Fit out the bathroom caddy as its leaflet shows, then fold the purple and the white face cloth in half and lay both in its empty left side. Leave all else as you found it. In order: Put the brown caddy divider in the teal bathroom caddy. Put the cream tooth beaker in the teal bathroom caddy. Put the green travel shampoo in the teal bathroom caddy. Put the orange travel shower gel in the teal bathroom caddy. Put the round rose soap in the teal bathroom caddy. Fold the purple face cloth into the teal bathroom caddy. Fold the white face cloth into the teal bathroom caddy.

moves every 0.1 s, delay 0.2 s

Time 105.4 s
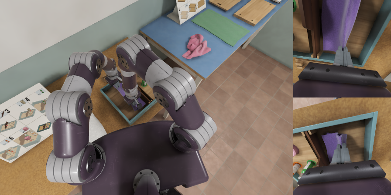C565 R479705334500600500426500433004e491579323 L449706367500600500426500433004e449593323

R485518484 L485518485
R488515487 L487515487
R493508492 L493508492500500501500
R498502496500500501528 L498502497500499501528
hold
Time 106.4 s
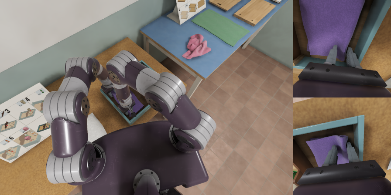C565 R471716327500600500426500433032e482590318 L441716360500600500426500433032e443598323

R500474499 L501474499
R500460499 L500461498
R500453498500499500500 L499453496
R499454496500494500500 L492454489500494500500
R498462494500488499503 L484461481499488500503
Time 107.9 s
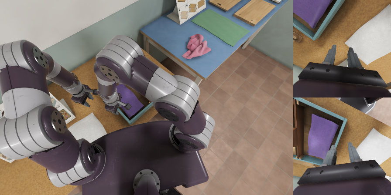C565 R459683317500600501473501404038e485563302 L416684330501600501472501404038e427563301

R478496487500482501500 L477497457499482500500
R477496486500481501500 L477497457499481501500
R477497486500481500500 L478498457499481501500
R476498487500482500500 L479498457499481501500
R474499487500482501500 L479498457499481501500
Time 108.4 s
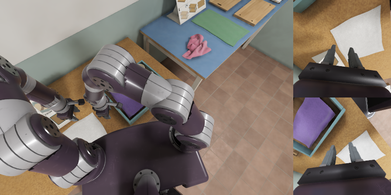C565 R446681310500600500510500400041e481564297 L402682307501600501509501400041e417558289

R473499486500482501504 L481499457499481500504
R472499486500482501500 L482500458499481500500
R472499486500482500500 L483500458499481501500
R472499486500482500500 L484499460499482501500
R473499486500483501500 L486499463499483501500
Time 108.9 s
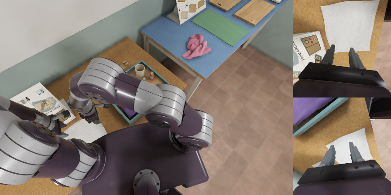C565 R432681304500600500542500409045e475569292 L391682285501600501542500409045e408557276

R479499488500487501500 L489499470499487501500
R486499492500491501500 L493499479499491500500
R493499496 L497499489499495500500
hold
hold
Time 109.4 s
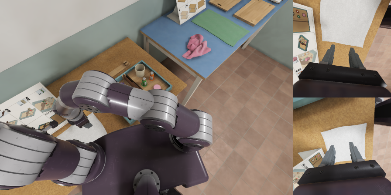C565 R421681299500600500562500422045e470575288 L385682271501600501562500421045e404556265

R501499500
hold
hold
R502499500
R502499501
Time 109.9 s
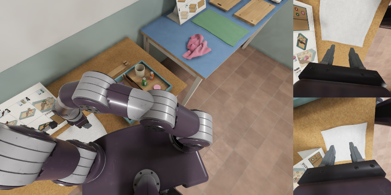C565 R420681298500600500562500422045e469575288 L385682271500600500562500422045e403556265

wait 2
L501499500
hold
R501505499 L501505500
R502516499 L501516500
R502530498 L501529499
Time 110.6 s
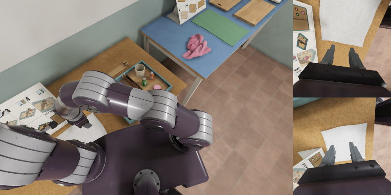C565 R420681299500600500562500422045e469575288 L385682271500600500562500422045e403556265

R502542498e495516500 L501541499e481537505
R502547497500501500500 L500547499500501501500
R502548497 L501547499
R502546498 L501544499
R502540499 L501538500
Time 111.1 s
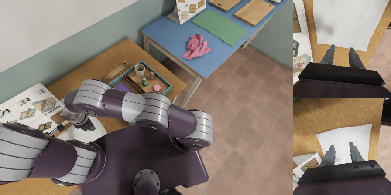C565 R421698298500600500562500421045e465587288 L385699270501600500562499421045e395572267

R502532499 L501531500
R501526499 L502525499
R501517499 L501516499
hold
R501501500 L500500500
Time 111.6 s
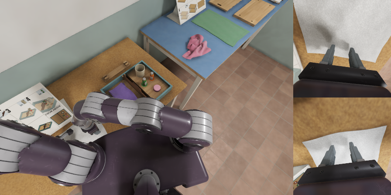C565 R421718297501600500561499421045e462604289 L385718270500600500561500421045e388591270

R501499500 L501499500
hold
hold
R501501499 L501501499
R501502499 L501502499
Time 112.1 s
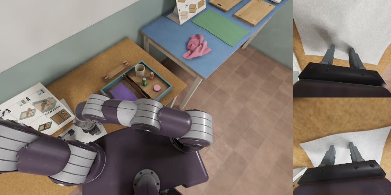C565 R421720297500600500561500421045e461606289 L385720270500600500561500421045e387593270

R501502500
R501502500 L501501500
L501502500
hold
R501502500
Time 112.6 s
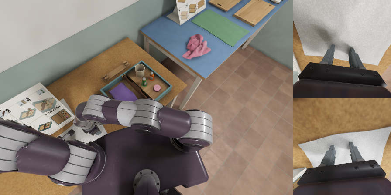C565 R421721297500600500561500421045e461607289 L385721271500600500561500421045e387593270

hold
hold
R501502500500500500490 L501501500500501500490
hold
R501501500500500500490 L501501500500500500490
R501501500500500500490
